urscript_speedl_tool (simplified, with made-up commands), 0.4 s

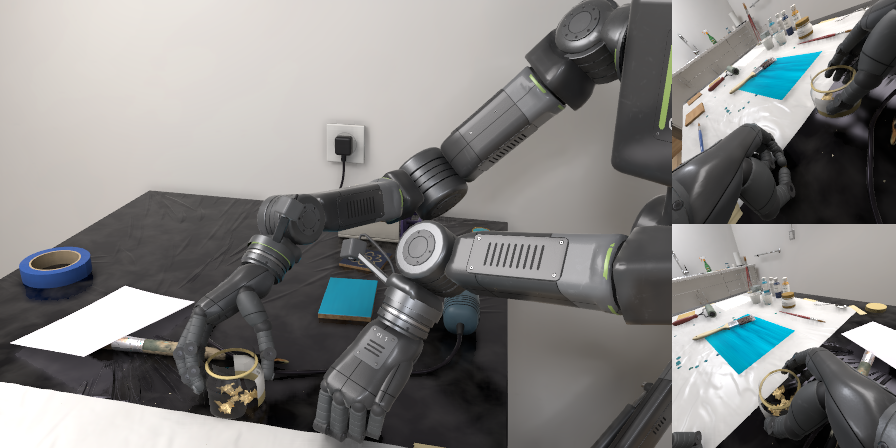R -122 435 609, 19 72 -67, -96 1 -27, 65, tips 15 7 125, 21 87 126, 3 87 125, -13 82 121, -28 83 109. L 10 479 565, -11 99 9, 65 0 76, 0, tips 18 -36 105, 19 -54 106, 6 -44 71, -10 -40 63, -21 -39 57. Camera 473, 0 37 93, 100 0 0

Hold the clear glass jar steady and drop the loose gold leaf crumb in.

right: speedl(in_tool([0.000, 0.000, 0.000, 0.00, 0.00, 0.00]), a=5)
right: rq_move(123)
right: set_thumb([0.000, 0.000, 0.000])
right: set_index([0.000, 0.000, 0.000])
right: set_middle([0.000, 0.000, 0.000])
right: set_ring([0.000, 0.000, 0.000])
right: set_little([0.000, 0.000, 0.000])
left: speedl(in_tool([0.003, 0.000, -0.016, 0.00, 0.00, 0.00]), a=5)
left: rq_move(255)
left: set_thumb([0.000, 0.000, 0.000])
left: set_index([0.000, 0.000, 0.000])
left: set_middle([0.000, 0.000, -0.009])
left: set_ring([-0.002, -0.004, -0.009])
left: set_little([-0.001, -0.003, -0.004])
